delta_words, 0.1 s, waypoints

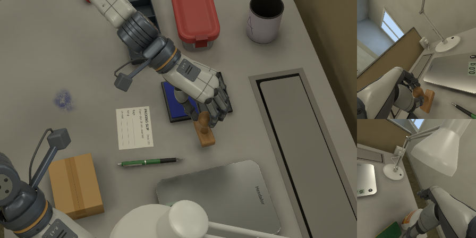R -131 867 300, 0 100 0, 84 0 -55, 96, tips 15 -12 123, 21 106 124, 4 106 125, -13 107 122, -28 104 102. L 61 997 648, 24 96 -13, -86 27 44, 24, tips 16 -26 124, 21 -64 125, 4 -66 125, -12 -60 122, -28 -61 109. Camera 1103, 1 84 54, 100 -1 0

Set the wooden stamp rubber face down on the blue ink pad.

R right 0 L left 8 up 8 away 26 tipaway 0 close 15t501484496i499509497m500507498r500501500l500500500
